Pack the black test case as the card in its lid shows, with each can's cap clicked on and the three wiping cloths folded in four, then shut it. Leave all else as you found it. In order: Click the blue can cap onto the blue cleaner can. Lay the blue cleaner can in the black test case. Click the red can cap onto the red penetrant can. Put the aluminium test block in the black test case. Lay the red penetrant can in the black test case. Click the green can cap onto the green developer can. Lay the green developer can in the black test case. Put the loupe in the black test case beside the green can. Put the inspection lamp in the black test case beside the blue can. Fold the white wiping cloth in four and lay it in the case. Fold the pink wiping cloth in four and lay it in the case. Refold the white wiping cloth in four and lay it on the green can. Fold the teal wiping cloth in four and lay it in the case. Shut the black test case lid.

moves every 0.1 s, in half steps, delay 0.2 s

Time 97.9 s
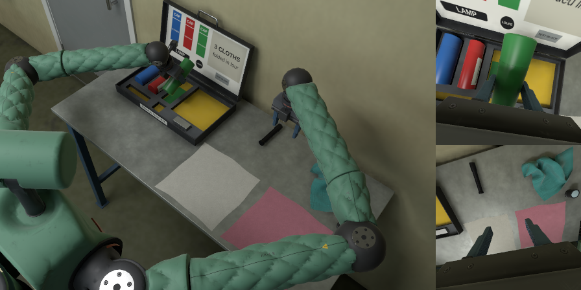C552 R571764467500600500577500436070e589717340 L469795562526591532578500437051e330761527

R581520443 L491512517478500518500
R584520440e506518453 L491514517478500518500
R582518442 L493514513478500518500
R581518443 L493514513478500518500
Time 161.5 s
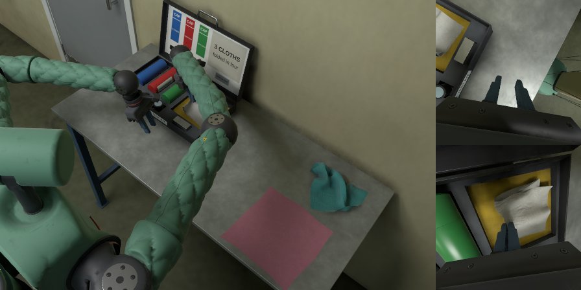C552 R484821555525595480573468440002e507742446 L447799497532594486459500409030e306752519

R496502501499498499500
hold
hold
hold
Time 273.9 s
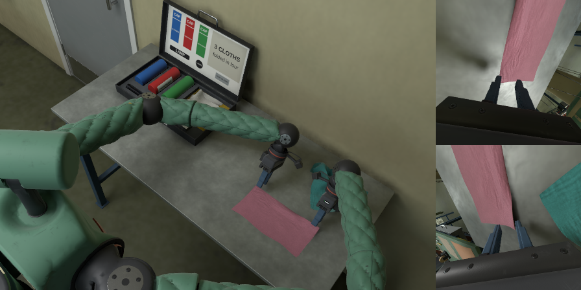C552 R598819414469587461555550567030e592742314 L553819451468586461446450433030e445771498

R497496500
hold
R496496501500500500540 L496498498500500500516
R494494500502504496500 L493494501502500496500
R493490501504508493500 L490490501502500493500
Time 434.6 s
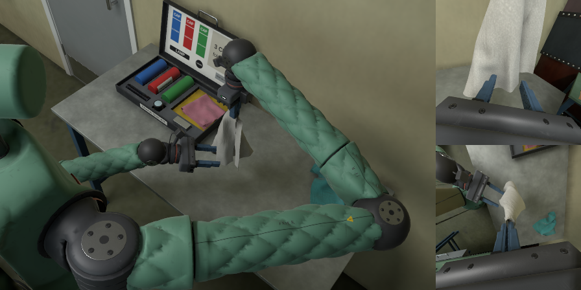C552 R521722448501600499564500577002e590687346 L511773447597521510510500401050e340808440

hold
hold
hold
hold
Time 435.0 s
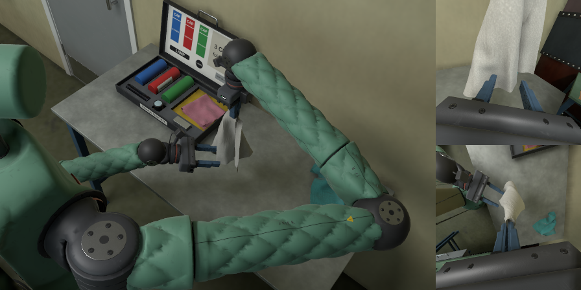C552 R521722448501600499564500577002e590687346 L511773447597521510510500401050e340808440

R504496502500504500500 L494496500
R513496505500508500500 L490496501500502500500
R524496508501512501500 L487496501
R532496511501516501500 L486496502500502500500
R538496514500522500500 L481496504500504500500
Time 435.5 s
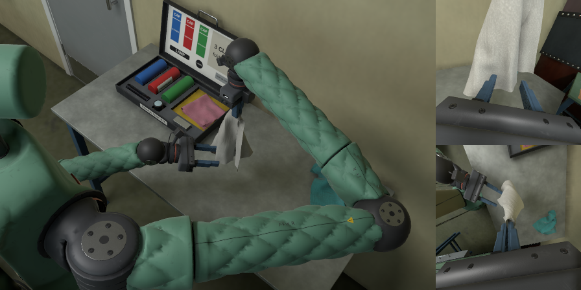C552 R524722449500600500567500574002e590687344 L510773448597521509509500400050e339807441

R536496515500526500500 L480496505500504500500
R526496514501530499500e500496500 L479496504500504500500
R515496508501534499500 L479496504500504500500
R510496505500536500500 L477496505500506500500
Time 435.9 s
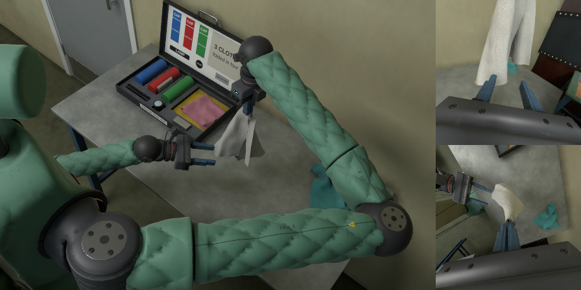C552 R532722452500600500580500560002e590686342 L507772449598521507507500400050e335805446

R508498506500536500500 L479496506
R508498506500536500500 L481498509500504500500
R508498506500536500500 L484498509500506500500
R508496506500536500500 L487498512500506500500
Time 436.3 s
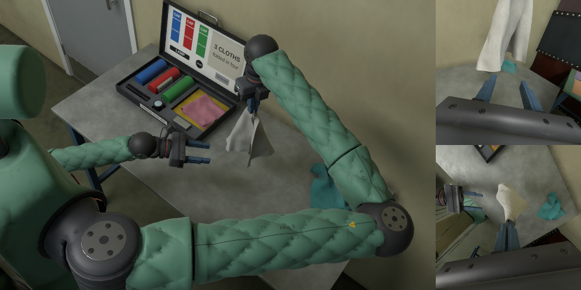C552 R534722453500600500593500537002e590686342 L503772450598521503503500400050e330802451

R510496507500536500500 L487498512499508499500
R510496507500536500500 L487498512499510499500
R508498506500538500500e498496507 L488498517501510499500
R507498507500536500500 L490498515501508499500
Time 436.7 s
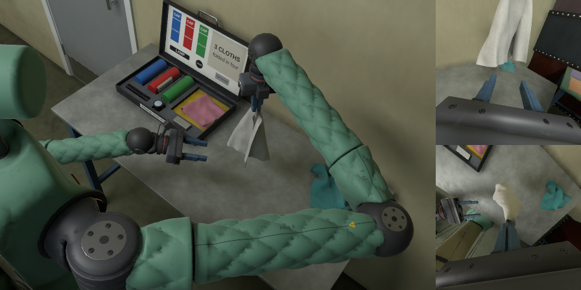C552 R537722455499600500599501511002e590687342 L501772453598521498498500400050e326796461

R508496506500536500500 L491500514499508499500
R510498505500536500500 L492502515499508499500
R511496506501536499500 L495498515500508500500
R508496506500536500500 L494498514500510500500
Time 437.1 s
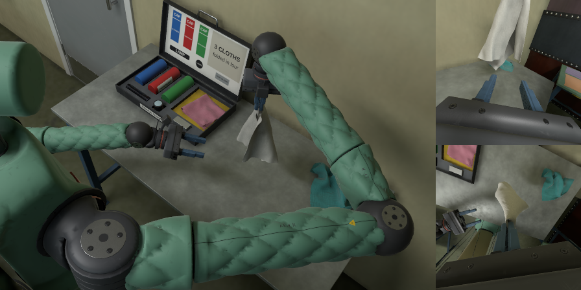C552 R539722456499600500599501485002e590686342 L499773456598520492492499400050e322787470

R504496504500536500500 L494498514500508500500
R501496501500536500500 L494500517501508499500
R499496499500538500500 L492500515501508499500
R497496497500536500500e500498506 L494498514500508500500
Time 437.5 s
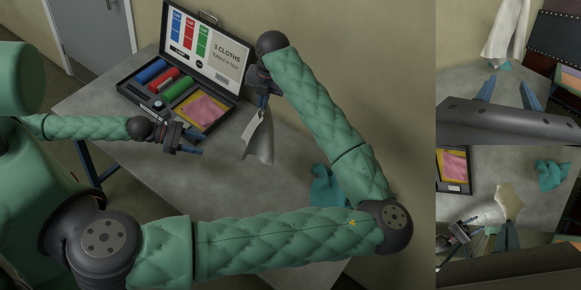C552 R541722458500600500591501459002e590686342 L498773460597520486486500401050e321779481

R497498497500536500500 L494500514499508499500
R499496499500536500500 L494500514499508499500
R499496499500536500500 L495498515500508500500
R499498499500536500500 L495500513500508500500
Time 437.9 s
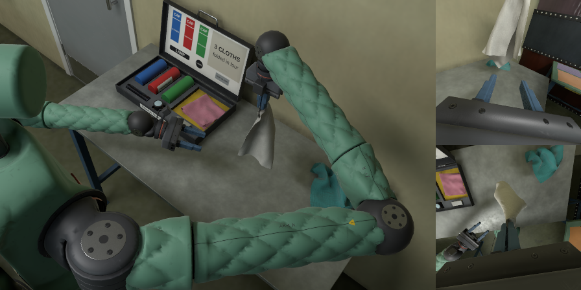C552 R541722458500600500577501436002e590685342 L497774464596519481480499402050e320770491

R497498497500536500500 L495498513501508499500
R497496497500536500500 L495500513500508500500
R497496497500536500500 L494500514500508500500
R500498497500534500500 L494498511500508500500
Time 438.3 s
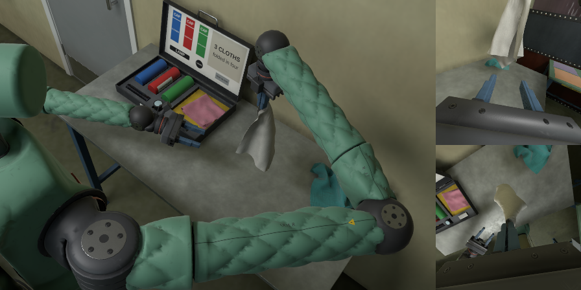C552 R541722458500600500558500418002e590686342 L497774467595519475475500403050e320757502

R500498497500532500500e500498508 L494498511500508500500e521436546
R499496499500530500500 L497498508500508500500e545382573
R497496497500528500500 L498498507500508500500e557360587
R499498496500528500500 L495496513501508499500e561348585
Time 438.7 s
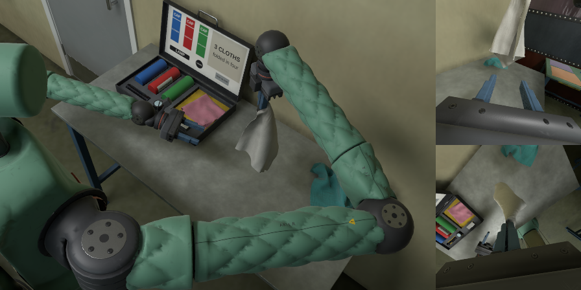C552 R541722458500600500536500407002e590685342 L496775470594518471470499405050e322744511

R500498497500532500500 L491500514500508500500e562360571
R500496497500534500500 L492500515500508500500e559378557
R499498496500536500500 L494500514500508500500e554404543
R499496496500536500500 L494500511500510500500e550422533
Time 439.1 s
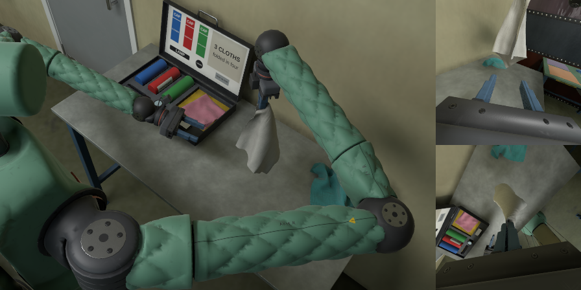C552 R541722458500600500514500401002e590685342 L495775474593517466466500406050e330719523

R499496496500532500500 L495500510500508500500e545440524
R497496497500526500500 L497498508500506500500
R497498497500520500500 L497498506500506500500
R499498499500514500500
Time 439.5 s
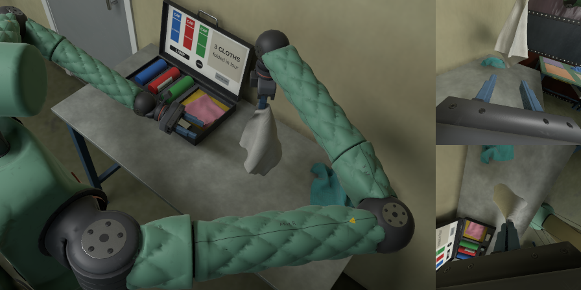C552 R541722458500600500491500400002e590685342 L494775477591517461461500408050e336707528

R500496497500508500500 L499500499
hold
hold
hold
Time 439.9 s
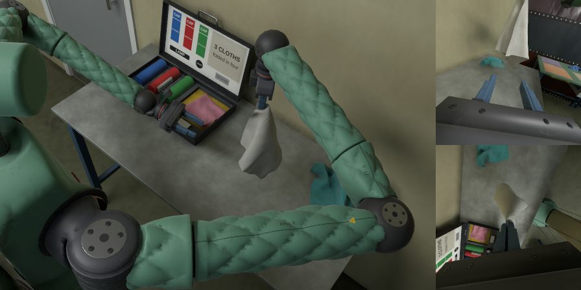C552 R541722458500600500484500401002e590685342 L494776478590517460459500409050e337704529

hold
hold
L503496494
hold
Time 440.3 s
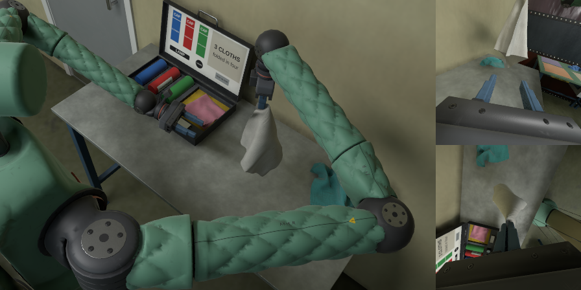C552 R541722458500600500484500401002e590685342 L494776478590517460459500409050e337705529

hold
L500498497
hold
hold
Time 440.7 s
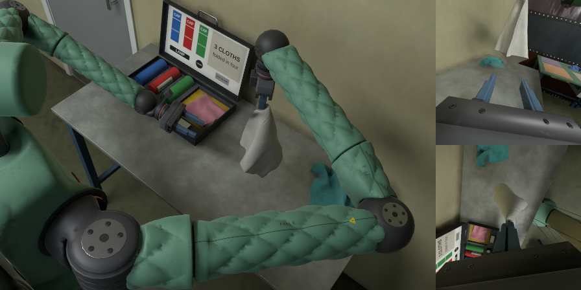C552 R541722458500600500484500401002e590685342 L494775477590517460459500409050e338705529

hold
hold
hold
hold
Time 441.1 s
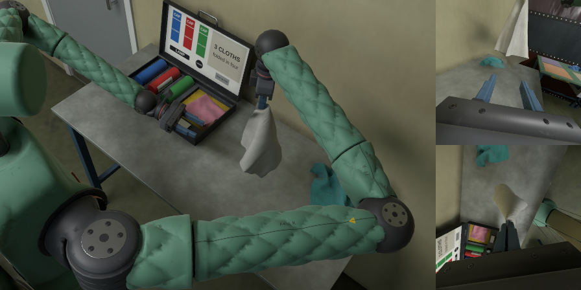C552 R541722458500600500484500401002e590685342 L494775477590517460459500409050e338705529

hold
hold
L502496496500500500495
L509496495500504500500
L516494493500508500495
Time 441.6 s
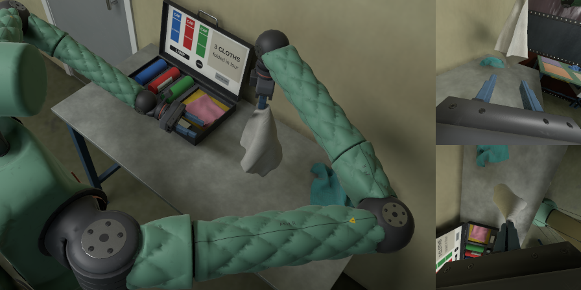C552 R541722458500600500484500401002e590685342 L494775477590517460459500409050e338705529

L526492492500514500500
L534490493499520499500
L545488493499526499500
L550488492499528499500
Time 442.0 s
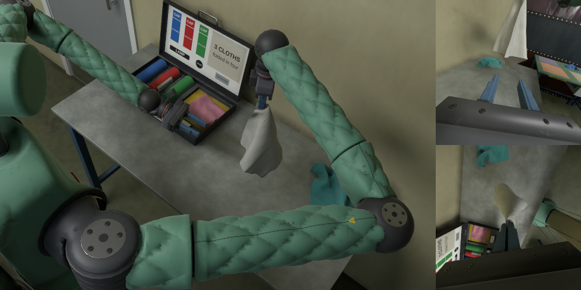C552 R541722458500600500484500401002e590685342 L498775477587517453452500412040e350696532

L551484490500528497500
L550484489500530497500
L548484490500530500500e605478492
L547486491500528500500e597498489
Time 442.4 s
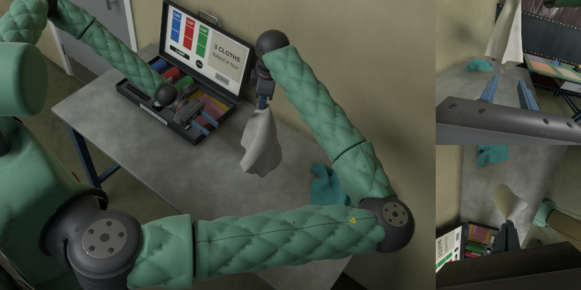C552 R541722458500600500484500401002e590685342 L509772475576514436436500423040e372684533

L546488490499528499500e587514487
L546490487499528499500e582524485
L546492479499522499500e571534485
L542494469499512499500
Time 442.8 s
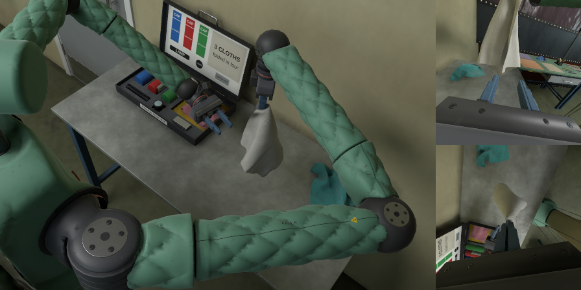C552 R541722457500600500484500401002e590685342 L519770474561514422421500439040e388684530

L534498460
L528504454
L525504457500500500500
L522500462
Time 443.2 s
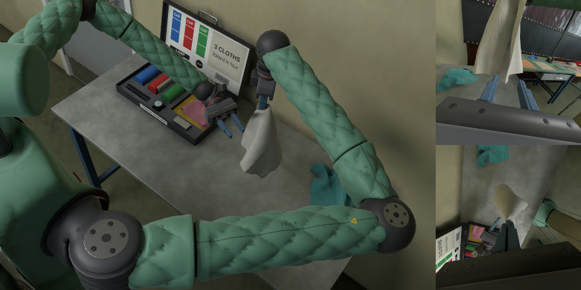C552 R542722457500600500484500401002e590685342 L528770467554513417416500446040e397688528

L515502472
L509502480
L503500492
hold
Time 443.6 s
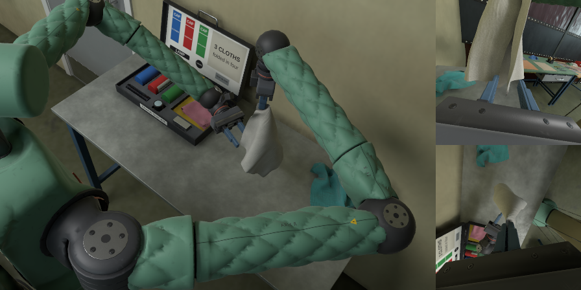C552 R541722457500600500484500401002e590685342 L533771459554513417416500446040e402691527

hold
hold
hold
hold
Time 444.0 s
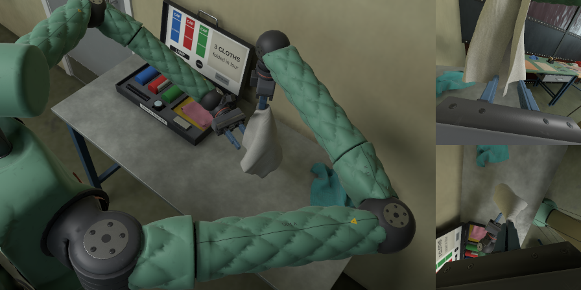C552 R541722457500600500484500401002e590685342 L533771459554513417416500446040e402691527

L494496503
hold
hold
hold
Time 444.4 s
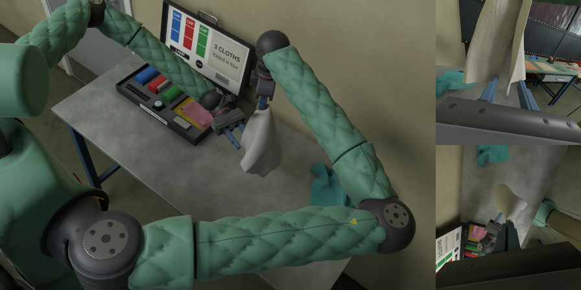C552 R541722457500600500484500401002e590685342 L533771459554513417416500446040e401691527

hold
hold
hold
hold
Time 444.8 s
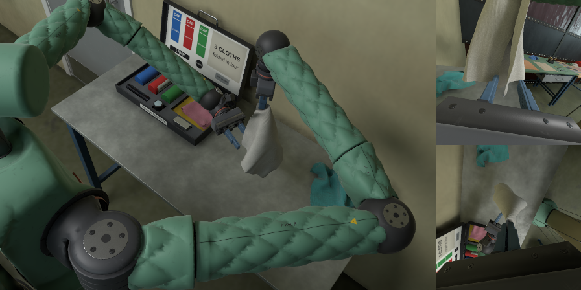C552 R541722457500600500484500401002e590685342 L533771459554513417416500446040e401691527

hold
hold
hold
hold
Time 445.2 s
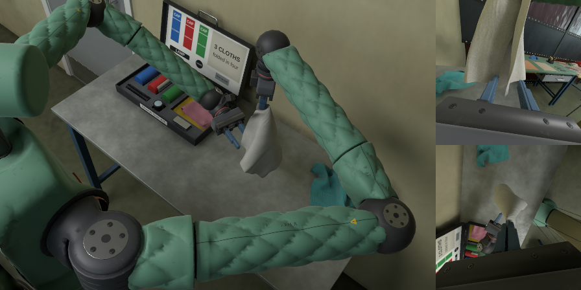C552 R541722457500600500484500401002e590685342 L533771459554513417416500446040e401691527

hold
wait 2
L496498498500500500497
hold
L497496500500500500497
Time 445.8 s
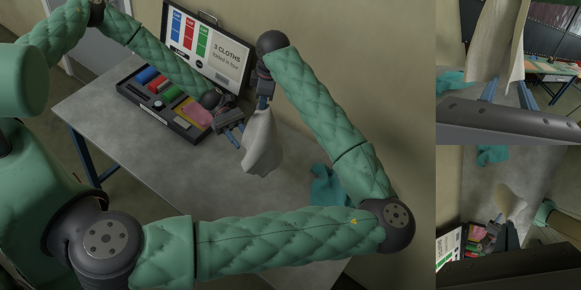C552 R541722457500600500484500401002e590685342 L533771459554513417416500446040e401691527

L497496500
L497496500501500499497
L496498498
L496498498499500499497
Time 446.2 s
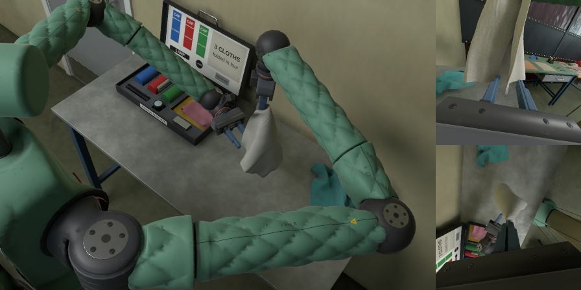C552 R541722457500600500484500401002e590685342 L533771459554513417416499446032e401691527

hold
L497496500500500500497
hold
L497496500500500500497
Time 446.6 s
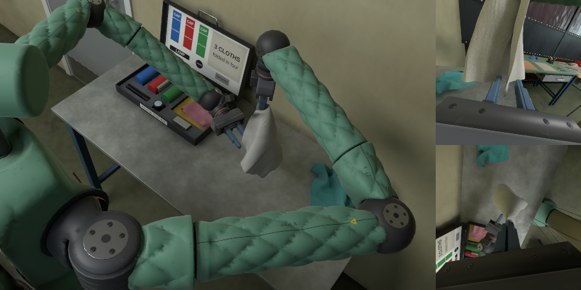C552 R541722457500600500484500401002e590685342 L533771459554512417416500446026e401691527

hold
L497498500500500500497
hold
L496496498500500500497
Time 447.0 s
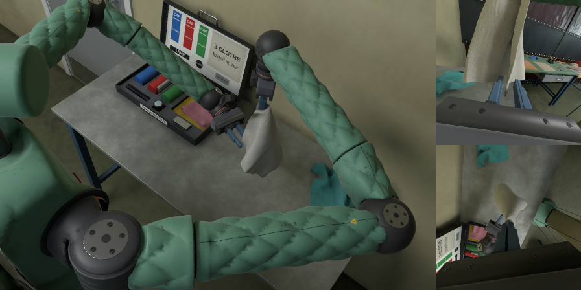C552 R541722457500600500484500401002e590685342 L533771459554513417416500446020e401691527

L496496498
L497498500500500500497
L497498500
L496498498500500500497
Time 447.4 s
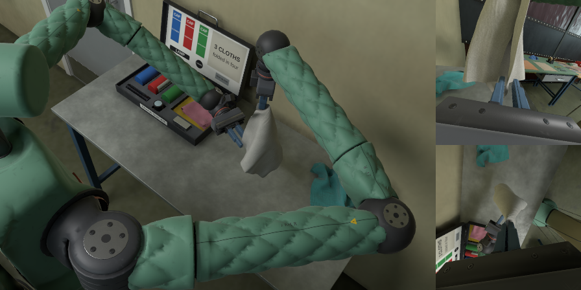C552 R541722457500600500484500401002e590685342 L533771459554513417416500446014e401691527

L496496498e514504495
L497496500501500499497e514504495
Le517506495
L496500498500500500497
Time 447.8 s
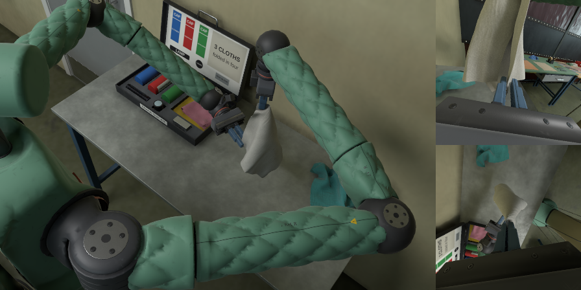C552 R541722457500600500484500401002e590684342 L533771459554513417416500446005e402690527

hold
hold
hold
hold
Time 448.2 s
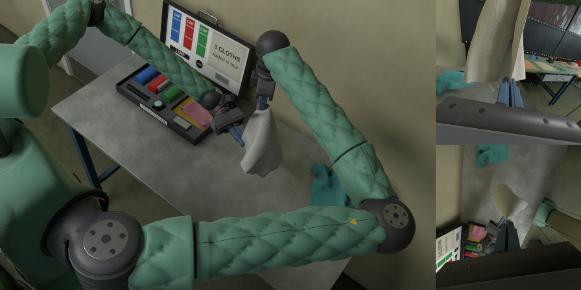C552 R541722457500600500484500401002e590685342 L533771459554513417416500446002e402690527

L497496500500500500506
hold
hold
hold
hold
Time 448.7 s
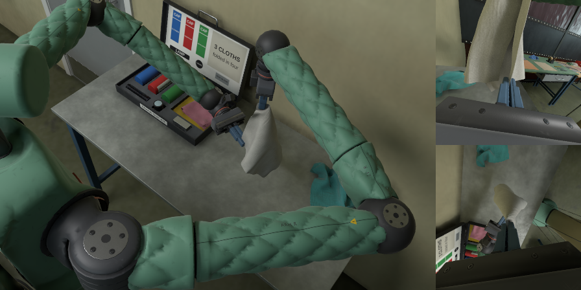C552 R541722457500600500484500401002e590685342 L533771459554513417416500446002e402690527

hold
hold
R496498498 L491494503504498502500
R499498499501496499500 L487488507508496506500
R502500496501494499500 L481480515512496510500
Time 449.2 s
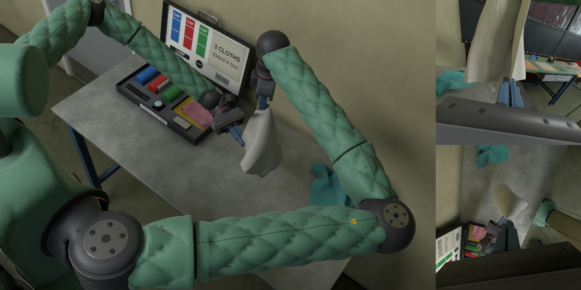C552 R541722457500600500484500401002e590685342 L533771459554513417416500446002e401689527

R502500493500492500500 L475474520518494513500
R503502492500490500500 L471472525522494518500
R504502493500490500500 L468468527526492519500
R504502493500488500500 L468466530528492521500e505390487
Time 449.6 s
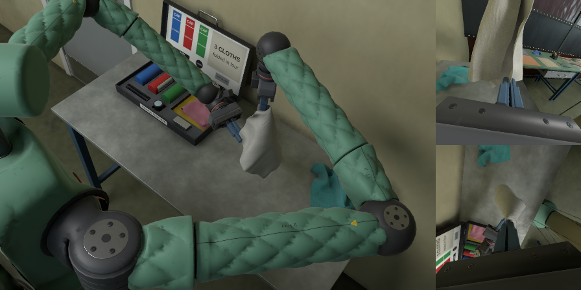C552 R542723457500600500489500401002e590685340 L529768463555526421418499442002e398674528

R504502493500488500500 L467466532529492522500e508392482
R504504493500488500500 L468466527526492522500e515394475
R504504493500490500500 L470466526526492522500e521392467
R506502495500490500500 L472460526528492521500e527388458
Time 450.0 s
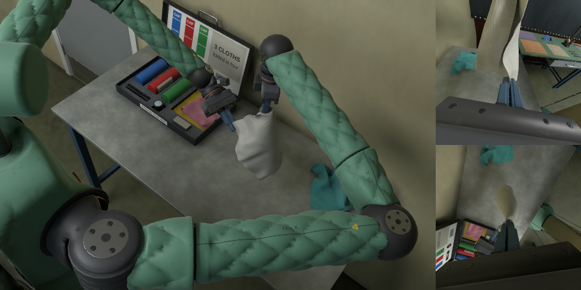C552 R544724455500600500497500400002e591686338 L523761469554549432422499437002e396650525

R504502493501488499500 L475460523528492521500e540384446
R506502492501488499500 L477460519528494523500e554382432
R506502492500488500500 L480462516525494526500e547404436
R504502493500488500500 L483462514525494526500e534432449
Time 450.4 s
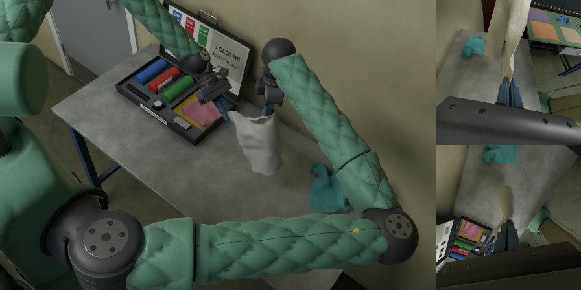C552 R546725454500600501506501400002e591686336 L518754475549569447426500432002e401623514

R503502494500488500500 L483462514523496525500e527448458
R503502494499488499500 L485460514525496526500e530452458
R503502494499488499500 L486460511523494528500e534456457
R504504493500488500500 L488456508525494526500e537456452
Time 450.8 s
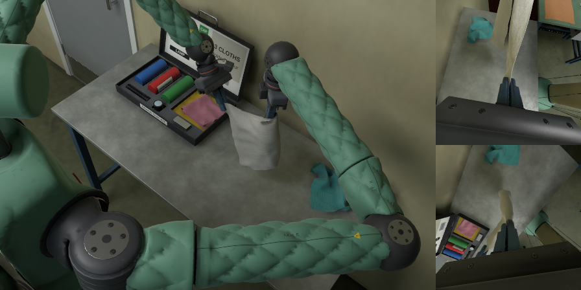C552 R548726452500600500514501401002e591687334 L515746478536585462429499430002e404607503

R506504492500488500500 L490454507525494526500e540458449
R505502490501488499500 L491454505525494526500e541462447
R504502493501490499500 L490454507525494526500e544466448
R504502493500490500500 L488454508523496525500e543472449
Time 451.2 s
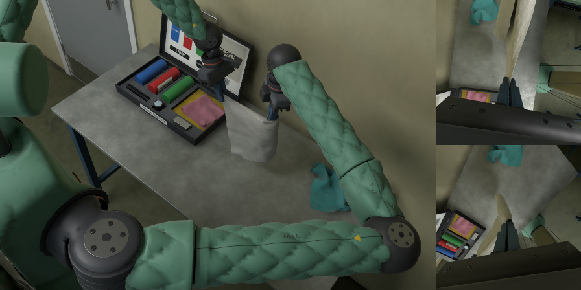C552 R549728451500600500523500403002e591687332 L513737480520596479432498427002e410595490

R503502494500488500500 L487454510523496525500e544476450
R503502494499488499500 L488458508522494523500e542484455
R502502496499490499500 L490464507518496519500e541492462
R502502496 L491472505514498515500e536500474
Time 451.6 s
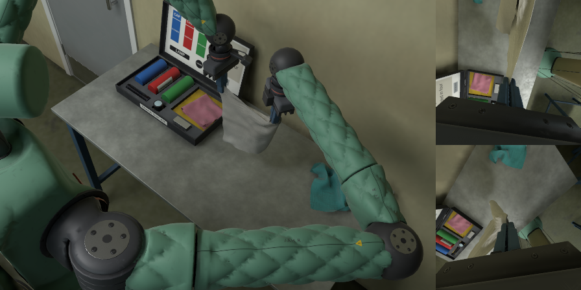C552 R551729449500600501531501405002e591688330 L511728482503600497435499424002e415586478

R502498496500496500500 L493478504511498512500e530504485
L491488503e524512496
hold
R499498499 L493498501
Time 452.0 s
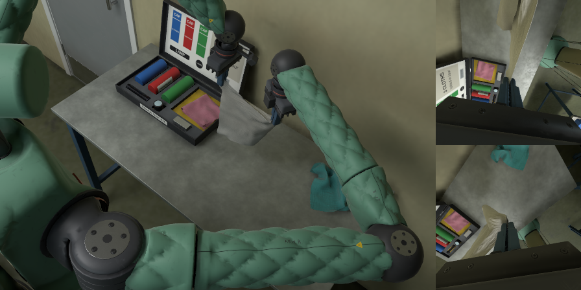C552 R552729449499600501536501407002e591688330 L511723482493600506437500423002e418583472

hold
hold
hold
hold
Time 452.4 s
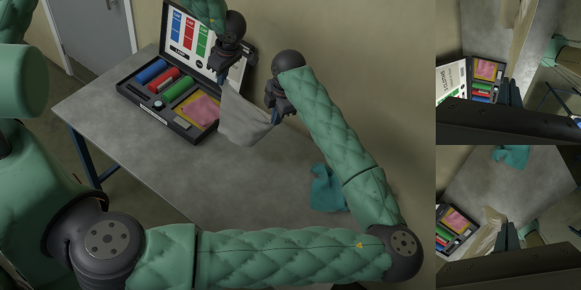C552 R552729449499600501536501407002e591688330 L511723483493600506437500423002e418583472

hold
hold
hold
hold
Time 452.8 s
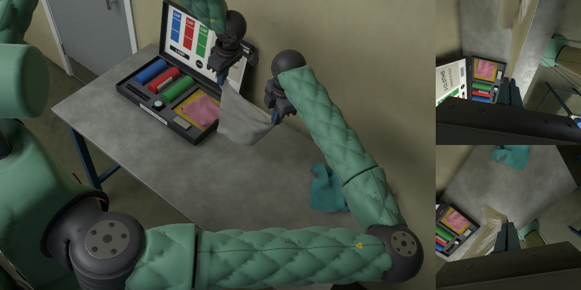C552 R552729449499600501536501407002e591688330 L511723482493600506437500423002e418583472

hold
hold
hold
hold
hold
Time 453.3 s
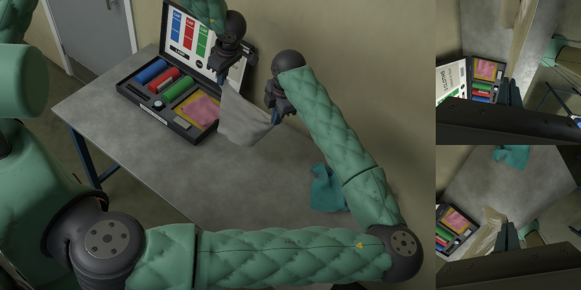C552 R552729449499600501536501407002e591688330 L511723483493600506437500423002e418583472

hold
R502484496499502499540
R503470494500500497540
R509468492502494496540
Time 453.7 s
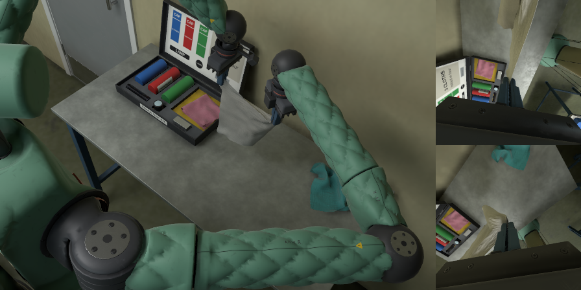C552 R552729449499600501536501407002e592688330 L511723482493600506437500423002e418583472

R510474490503486494536
R512488492506476495500
R513504493507468493500
R514516492509466492500
